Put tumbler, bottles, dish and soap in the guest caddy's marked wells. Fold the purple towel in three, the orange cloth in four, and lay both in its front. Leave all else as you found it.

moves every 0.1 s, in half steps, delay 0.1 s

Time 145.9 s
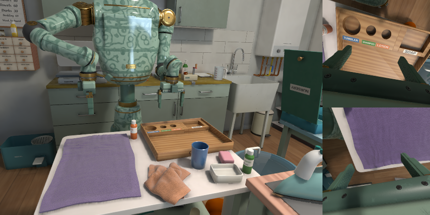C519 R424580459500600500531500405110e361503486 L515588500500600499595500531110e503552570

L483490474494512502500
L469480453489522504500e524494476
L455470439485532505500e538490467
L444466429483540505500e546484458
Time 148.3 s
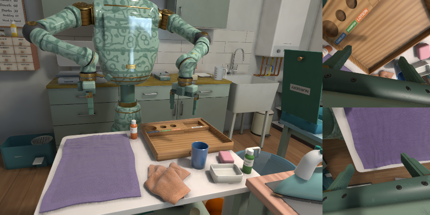C519 R424580459500600500531500405110e360503486 L527584474500600500581500441110e555505536

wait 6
R500498500
hold
Re499498496 Le506504500
L501498502
Re495506497 L501498502e509508501
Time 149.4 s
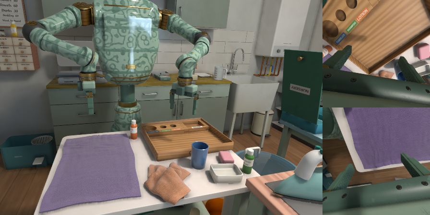C519 R424580459500600500531500405110e360503485 L527584474500600500581500441110e555505536

Re495510497 L500496500e509508501
Re494512495 Le511512501
R500496500e494510495 Le510510499
Re494512495 Le510512499
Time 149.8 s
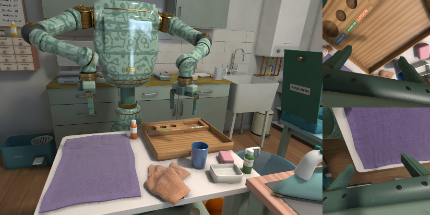C519 R424580459500600500531500405110e360504484 L527584474500600500581500441110e557507536

Re494514495 L500498500e510512499
Re494516495 Le512514498
R500498500e494518494 Le512516498
Re494520494 Le514518498
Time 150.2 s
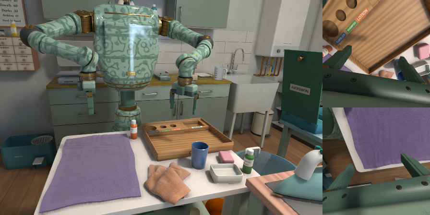C519 R424580459500600500531500405110e358507483 L527583474500600500581500441110e559510536

Re494520494 L500498500500498500500e514518498
Re494520494 Le514518498
Re494520494 Le514518498
Re494522494 Le513518496
